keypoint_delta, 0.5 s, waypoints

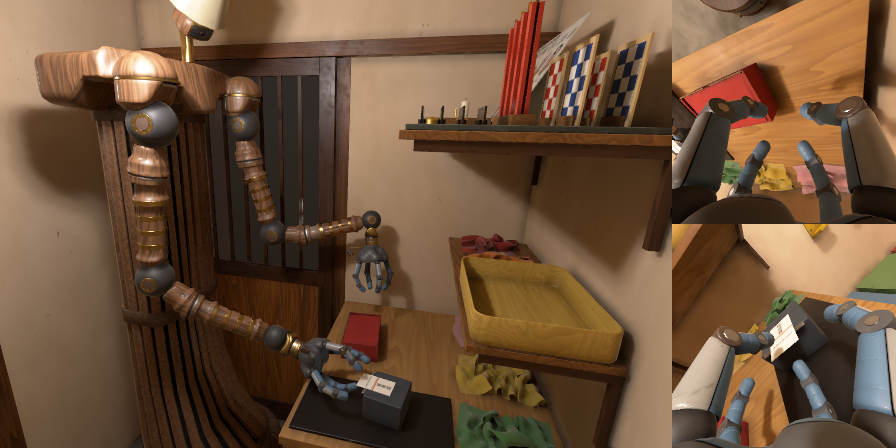R 68 715 909, 89 17 -42, -15 99 7, 46, tips 0 -33 179, 85 0 179, 0 33 179, -85 0 179. L 170 648 1382, 5 96 -26, -23 27 94, 70, tips 0 45 179, 45 0 179, 0 -45 179, -45 0 179. Base. Camera 1624, 0 26 96, 100 -2 0

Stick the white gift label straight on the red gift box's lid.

R520504491499505500500496499t500500501i500500500m500501500r500500500 L500500500498501505500498496t500500500i500500500m500500500r500500500 B500500500
